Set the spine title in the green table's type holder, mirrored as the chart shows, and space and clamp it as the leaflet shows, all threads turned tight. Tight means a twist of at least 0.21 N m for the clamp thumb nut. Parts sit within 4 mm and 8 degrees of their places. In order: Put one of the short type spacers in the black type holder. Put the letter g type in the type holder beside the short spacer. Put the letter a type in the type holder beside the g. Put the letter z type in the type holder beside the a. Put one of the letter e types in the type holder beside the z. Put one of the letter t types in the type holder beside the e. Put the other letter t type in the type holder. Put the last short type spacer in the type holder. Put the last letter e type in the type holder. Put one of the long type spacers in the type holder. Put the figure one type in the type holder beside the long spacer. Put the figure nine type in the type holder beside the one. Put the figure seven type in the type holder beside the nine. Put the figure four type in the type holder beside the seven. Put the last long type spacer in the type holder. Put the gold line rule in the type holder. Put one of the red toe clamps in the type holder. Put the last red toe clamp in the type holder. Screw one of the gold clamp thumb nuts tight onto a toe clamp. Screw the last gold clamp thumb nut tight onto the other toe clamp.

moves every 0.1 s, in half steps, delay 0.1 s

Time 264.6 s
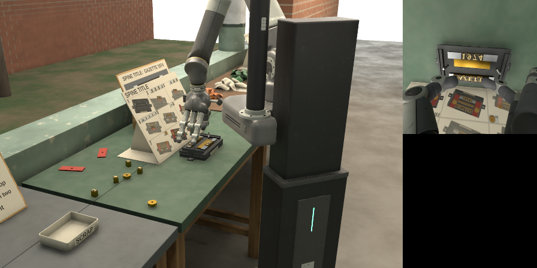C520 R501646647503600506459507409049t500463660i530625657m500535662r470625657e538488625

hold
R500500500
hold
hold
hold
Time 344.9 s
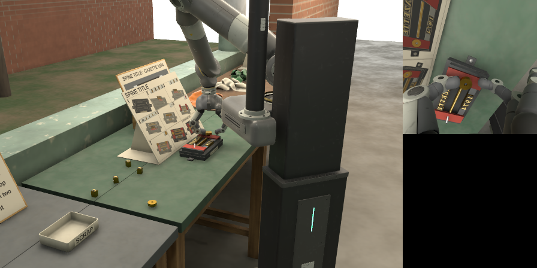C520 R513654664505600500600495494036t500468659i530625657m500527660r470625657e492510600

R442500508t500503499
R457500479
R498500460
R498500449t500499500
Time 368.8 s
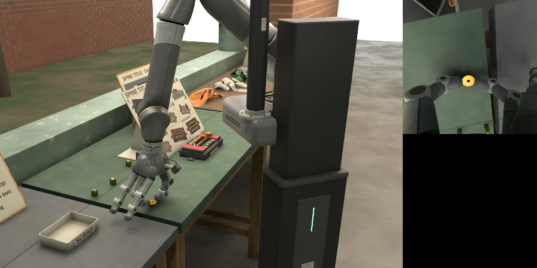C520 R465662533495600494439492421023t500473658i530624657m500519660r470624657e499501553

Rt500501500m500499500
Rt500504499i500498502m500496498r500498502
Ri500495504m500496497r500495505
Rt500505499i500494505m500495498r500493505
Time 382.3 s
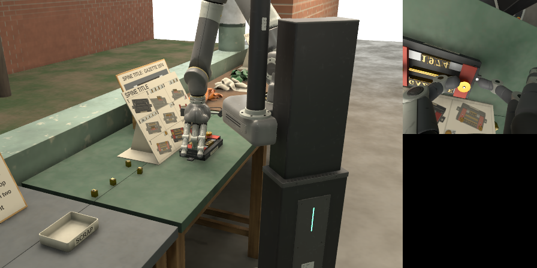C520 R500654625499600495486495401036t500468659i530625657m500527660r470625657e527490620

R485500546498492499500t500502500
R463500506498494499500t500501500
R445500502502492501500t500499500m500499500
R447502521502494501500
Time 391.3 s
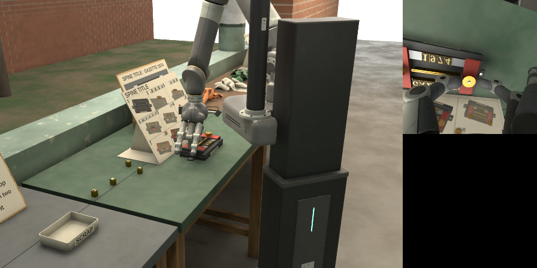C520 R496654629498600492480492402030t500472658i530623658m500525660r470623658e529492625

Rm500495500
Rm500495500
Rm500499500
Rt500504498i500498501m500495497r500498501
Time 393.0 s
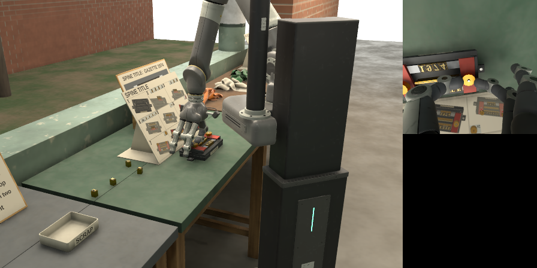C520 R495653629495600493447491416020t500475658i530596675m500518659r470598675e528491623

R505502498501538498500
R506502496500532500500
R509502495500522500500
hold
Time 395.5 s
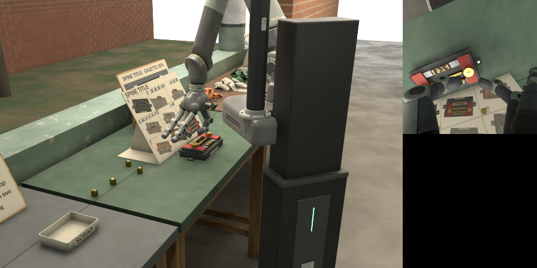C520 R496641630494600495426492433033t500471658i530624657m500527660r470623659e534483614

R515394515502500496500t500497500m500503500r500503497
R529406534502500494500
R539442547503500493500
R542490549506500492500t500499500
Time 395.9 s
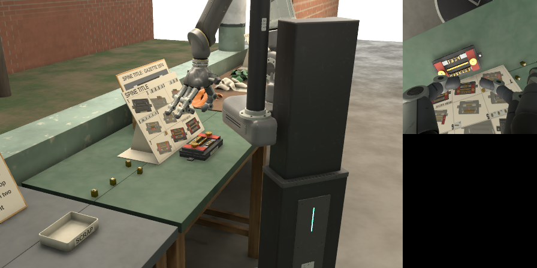C520 R501619635496600497426495433038t500468658i530624657m500530660r470622659e549473598

R533518540
R517520522502500496500
R508512508502500496500
R502506501
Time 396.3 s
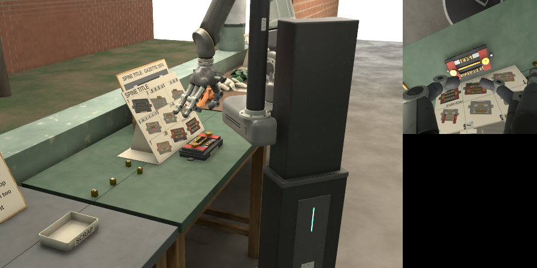C520 R507622642499600499426499433039t500468658i530624657m500530660r470622659e550473600

hold
R500500500
hold
hold
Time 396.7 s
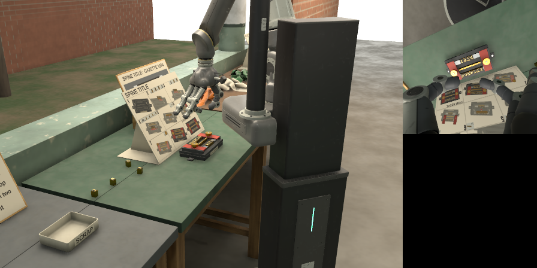C520 R507622642500600500426500433039t500468658i530624657m500530660r470622659e549474601

hold
hold
hold
hold
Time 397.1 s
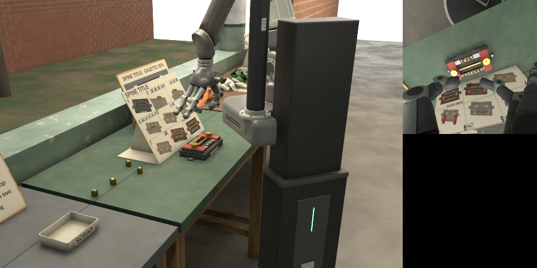C520 R507622642500600500426500433039t500468658i530624657m500530660r470622659e549474601

hold
hold
hold
hold
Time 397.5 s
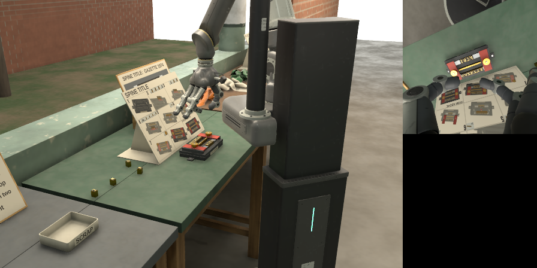C520 R507622642500600500426500433039t500468658i530624657m500530660r470622659e549474601

done
